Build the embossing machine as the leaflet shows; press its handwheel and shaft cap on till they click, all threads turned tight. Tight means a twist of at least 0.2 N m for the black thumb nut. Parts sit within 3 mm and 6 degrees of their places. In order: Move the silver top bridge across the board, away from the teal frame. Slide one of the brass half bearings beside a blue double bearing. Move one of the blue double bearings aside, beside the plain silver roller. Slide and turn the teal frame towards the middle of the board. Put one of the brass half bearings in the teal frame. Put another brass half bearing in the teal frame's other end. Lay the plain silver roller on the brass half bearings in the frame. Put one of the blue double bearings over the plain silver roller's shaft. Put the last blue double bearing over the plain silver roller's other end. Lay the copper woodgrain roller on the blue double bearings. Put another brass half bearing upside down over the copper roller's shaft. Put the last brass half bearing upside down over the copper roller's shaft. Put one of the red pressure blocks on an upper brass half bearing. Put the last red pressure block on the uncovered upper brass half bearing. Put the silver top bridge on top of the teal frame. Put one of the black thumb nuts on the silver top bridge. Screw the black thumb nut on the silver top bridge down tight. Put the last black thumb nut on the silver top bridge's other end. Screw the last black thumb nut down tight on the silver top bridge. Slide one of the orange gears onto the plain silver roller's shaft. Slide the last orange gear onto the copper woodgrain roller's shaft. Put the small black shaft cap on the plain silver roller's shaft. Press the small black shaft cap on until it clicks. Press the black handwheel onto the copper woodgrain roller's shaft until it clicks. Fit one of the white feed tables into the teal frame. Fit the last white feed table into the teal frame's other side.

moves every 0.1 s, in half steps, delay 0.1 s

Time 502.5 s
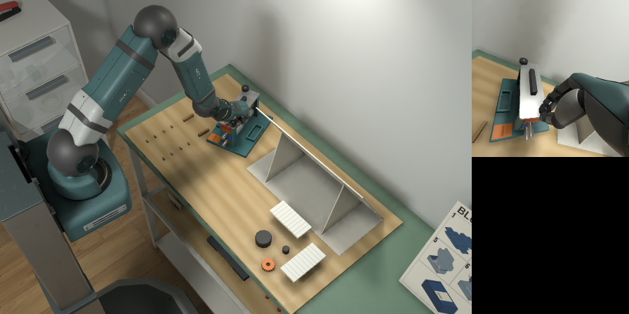C552 R495833547489597523591500542015t513528624i521559627m505556624e454700499

Rt500499500i500501500m499501500
Rt500497500i500503500m500503500
Rt501495500i499504499m500504500
Rt502491500i500512498m501513500
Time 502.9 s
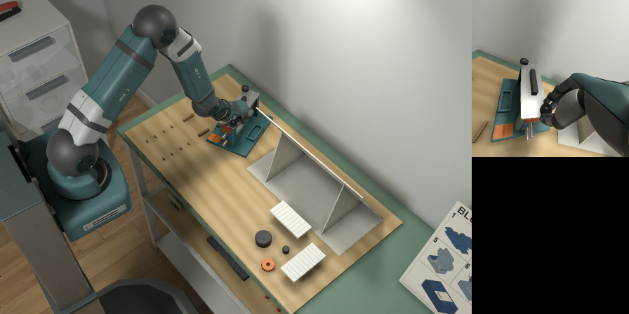C552 R495833547489597523591500542021t512526624i520563627m503560625e454700499

Rt502496500m501513500
Rt502500500i501506499m501511500
Ri501499500m500502500
R502500498t501502500m500498500
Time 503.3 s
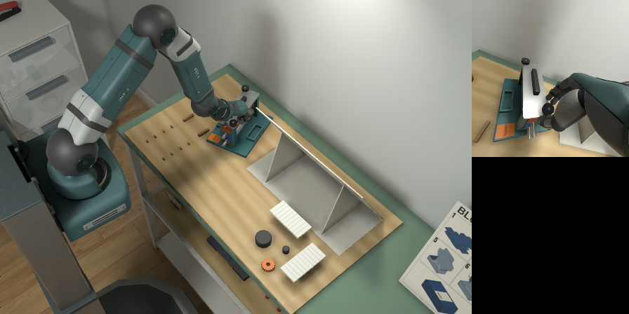C552 R494834547489597523591500542037t514521624i521573625m504574625e454701499

hold
hold
R498500502
R498500502500498498500
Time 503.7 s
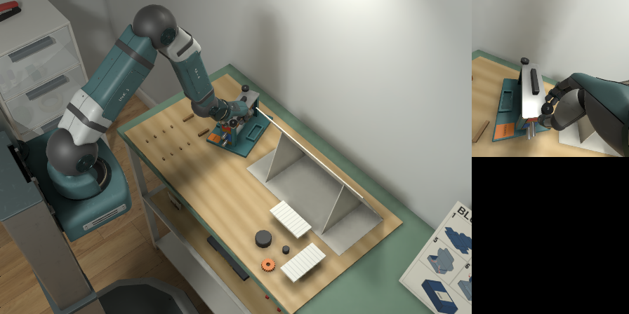C552 R494834547489597523591500542033t514523624i521571625m504571625e454701499

R500500500493490495500
R500500498487482492500
R500500500484476490500
R498500502484474490500
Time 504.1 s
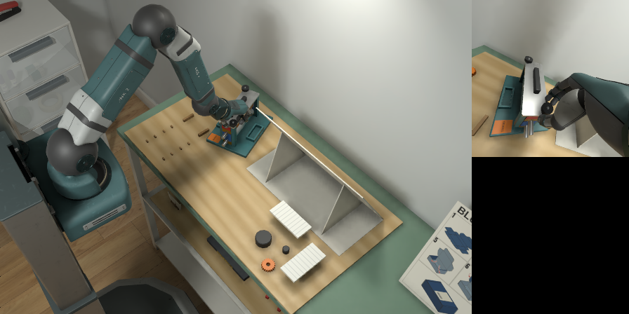C552 R494834547491598517587499550033t514523624i521571625m504571625e454701499

R498500502484474490500
R498500502484474488500
R496500503486474488500
R496500503486474488500
